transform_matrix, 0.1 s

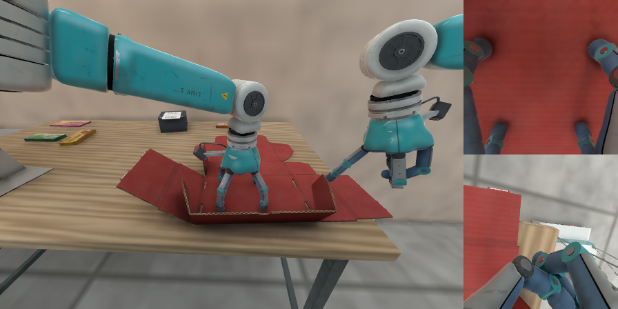R 397 -296 878, -19 -29 -94, -83 56 0, 0, tips 0 25 80, -11 0 94, 0 -1 108, -98 0 106. L 486 -33 794, 0 0 -100, 70 71 0, 113, tips 0 63 123, 64 0 123, 0 -64 123, -64 0 123. Base. Head -2 28. Camera 166 -3 1067, 88 -3 -47, -3 -100 0
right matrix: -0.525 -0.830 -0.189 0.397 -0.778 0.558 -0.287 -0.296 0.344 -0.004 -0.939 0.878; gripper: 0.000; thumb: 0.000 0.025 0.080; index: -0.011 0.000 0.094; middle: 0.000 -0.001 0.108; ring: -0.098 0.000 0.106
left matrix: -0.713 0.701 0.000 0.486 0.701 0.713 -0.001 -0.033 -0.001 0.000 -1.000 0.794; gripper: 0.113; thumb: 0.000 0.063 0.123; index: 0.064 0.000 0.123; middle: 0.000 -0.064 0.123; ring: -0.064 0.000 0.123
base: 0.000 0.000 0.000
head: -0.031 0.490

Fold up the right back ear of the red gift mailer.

right matrix: -0.525 -0.830 -0.190 0.398 -0.778 0.558 -0.287 -0.296 0.345 -0.003 -0.939 0.876; thumb: 0.000 0.023 0.085; index: -0.017 0.000 0.082; middle: 0.000 -0.010 0.098
left matrix: -0.712 0.702 0.002 0.485 0.702 0.712 -0.004 -0.032 -0.004 -0.002 -1.000 0.783; gripper: 0.099; thumb: 0.000 0.062 0.124; index: 0.050 0.000 0.125; middle: 0.000 -0.060 0.124; ring: -0.062 0.000 0.124
